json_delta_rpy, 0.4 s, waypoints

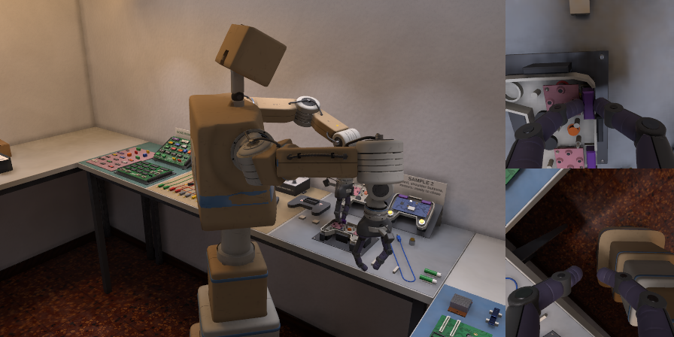R 323 -316 141, 0 0 -100, -100 2 0, 15, tips 0 -16 146, 0 16 147. L 424 125 52, 0 0 -100, 76 65 0, 9, tips 0 12 146, 0 -13 146. Base. Camera -173 -1243 793, 17 92 -35, 98 -19 0

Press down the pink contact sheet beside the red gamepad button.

{"right": {"position": {"x": 0.1, "y": 0.0, "z": -0.1}, "thumb": {"thumb_x": 0.0, "thumb_y": 0.4, "thumb_z": -0.8}, "index": {"index_x": 0.0, "index_y": 0.4, "index_z": -0.2}}, "left": {"position": {"x": -0.1, "y": -0.1, "z": -0.3}, "grip": 0.06, "thumb": {"thumb_x": 0.0, "thumb_y": 0.6, "thumb_z": 0.1}, "index": {"index_x": 0.0, "index_y": -0.5, "index_z": 0.0}}}
